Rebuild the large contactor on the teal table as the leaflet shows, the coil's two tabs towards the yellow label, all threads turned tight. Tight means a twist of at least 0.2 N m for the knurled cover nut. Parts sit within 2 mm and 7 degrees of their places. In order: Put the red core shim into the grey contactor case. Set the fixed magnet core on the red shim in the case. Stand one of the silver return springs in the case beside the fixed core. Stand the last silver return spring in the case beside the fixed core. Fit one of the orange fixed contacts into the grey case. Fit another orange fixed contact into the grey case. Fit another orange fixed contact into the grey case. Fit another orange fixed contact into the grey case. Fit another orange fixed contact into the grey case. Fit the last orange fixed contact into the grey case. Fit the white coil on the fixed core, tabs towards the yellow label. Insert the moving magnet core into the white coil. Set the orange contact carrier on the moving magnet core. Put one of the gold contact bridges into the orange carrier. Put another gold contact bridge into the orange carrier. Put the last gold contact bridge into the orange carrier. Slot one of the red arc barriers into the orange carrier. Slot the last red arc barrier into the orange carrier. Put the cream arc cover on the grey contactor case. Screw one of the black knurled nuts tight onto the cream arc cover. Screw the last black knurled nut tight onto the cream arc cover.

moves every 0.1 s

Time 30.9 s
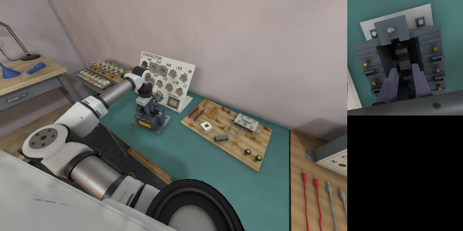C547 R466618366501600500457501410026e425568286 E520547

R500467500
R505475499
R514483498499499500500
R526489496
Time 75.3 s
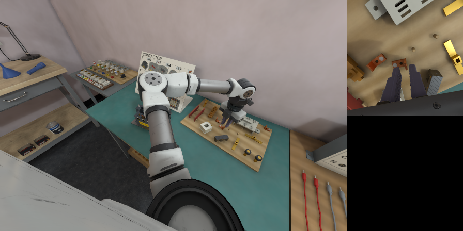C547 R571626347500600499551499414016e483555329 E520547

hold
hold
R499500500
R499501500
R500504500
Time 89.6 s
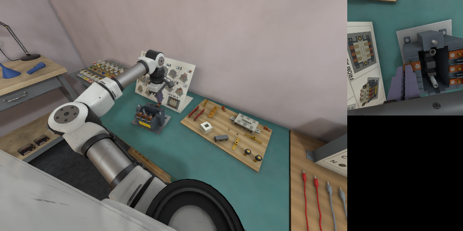C547 R480608376501600500459501409003e435561299 E520547

R498511500
hold
R500501500500500500500
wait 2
R500501500
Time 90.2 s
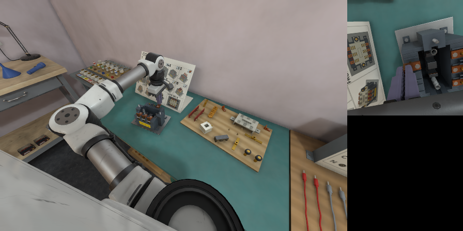C547 R480610376501600500458501409003e434563299 E520547

R500502499
R499503499499501500500
R499503500
R500502500500500500500
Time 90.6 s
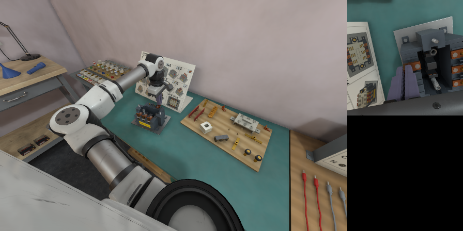C547 R480611376501600499457500410003e434563299 E520547

R501502500
R500503500
R500504500
R500504500
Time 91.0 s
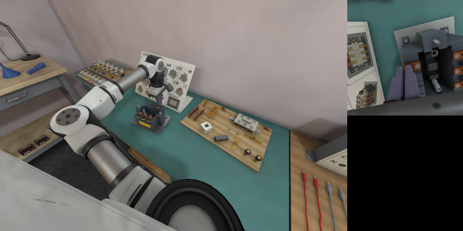C547 R480612376501600500457500410003e434564299 E520547

R500504500
R500504500
R500504500
R500503500
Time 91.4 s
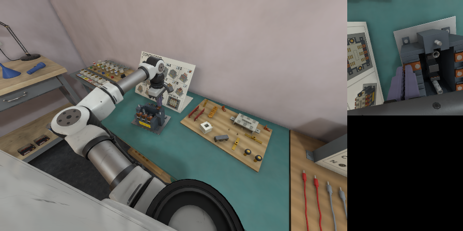C547 R480614376501600500457500410003e434565299 E520547

hold
hold
R500500500
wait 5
R500500500500500500513
hold
hold
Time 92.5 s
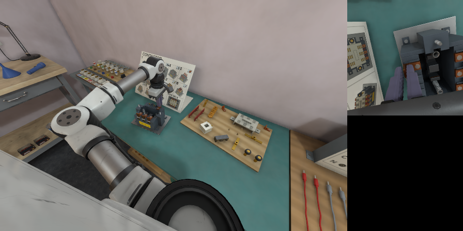C547 R480614376501600500457500410015e434565299 E520547

hold
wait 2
R500496500
R501488500500499500500
R507485501500498499500
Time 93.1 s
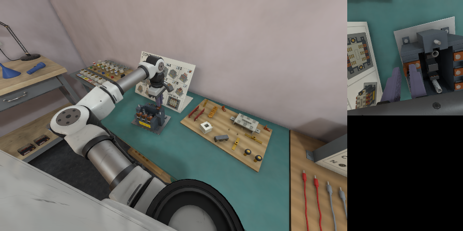C547 R480612376501600500458500409016e434564299 E520547

R517488502500495499500
R530494504500493498500
R542497506500492498500
R550500507500491498500
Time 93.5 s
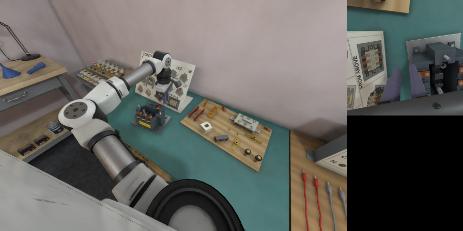C547 R492608378503600500466501406016e439562304 E520547

R555501508501490497500
R556503508501490497500
R556504508500491497500
R557504508500491497500
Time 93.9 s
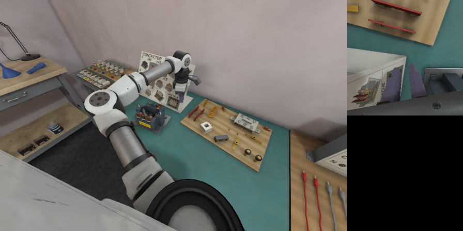C547 R515609381507600501480502402016e450562315 E520547

R557505508500491497500
R556506507500491497500
R556506508500491497500
R556507508500491497500
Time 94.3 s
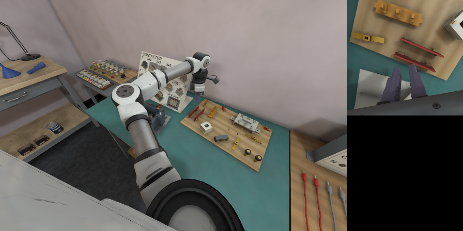C547 R539612384511599501493502400016e465563324 E520547

R556508508500491497500
R555509507500491497500
R555510507500491497500
R552512507500491497500
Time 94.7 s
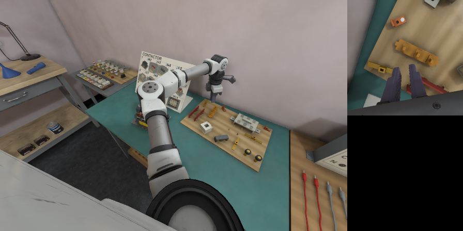C547 R563615387514599502507501400016e483565331 E520547

R547514507500492498500
R539515506500493498500
R530515504500493498500
R520515503500495498500
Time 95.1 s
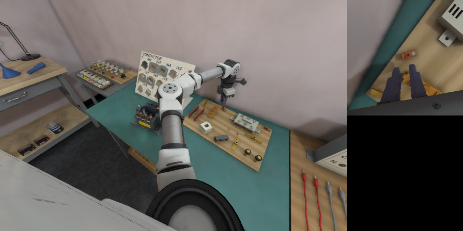C547 R580622389517599502519499402016e498568334 E520547

R511514502500497498500
R505511501500498499500
hold
hold
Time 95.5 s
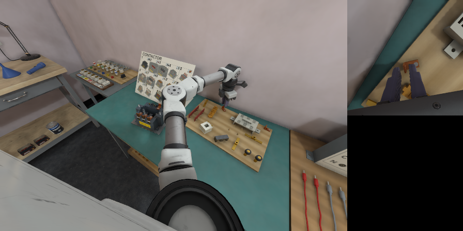C547 R584626390518598503522499402016e500571335 E520547

hold
hold
hold
R499503501
R499507501500499499500
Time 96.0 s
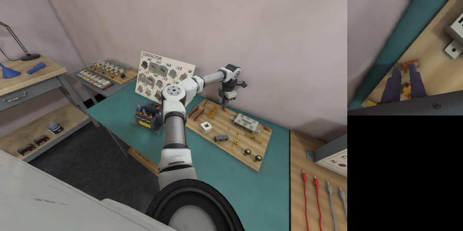C547 R583627390518598503522499402016e500571335 E520547

R499510501
R500510501500500500500
R500508500
R500506500
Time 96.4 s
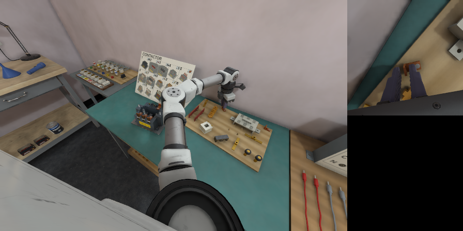C547 R583631390518598503522499403016e500573335 E520547

R500503500
hold
hold
R500500500500500500484
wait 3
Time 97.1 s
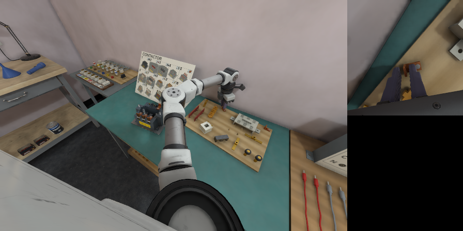C547 R583631390518598503522499403016e500573335 E520547

hold
hold
hold
hold
R500495500
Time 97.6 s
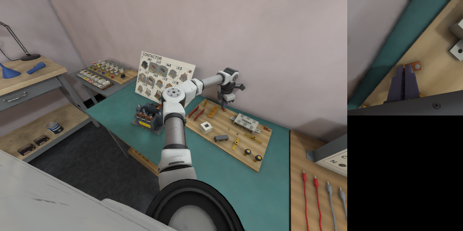C547 R583631390518598503522499403003e500573335 E520547

R500486500
R499478500
R497472499500501500500
R490471497500503500500
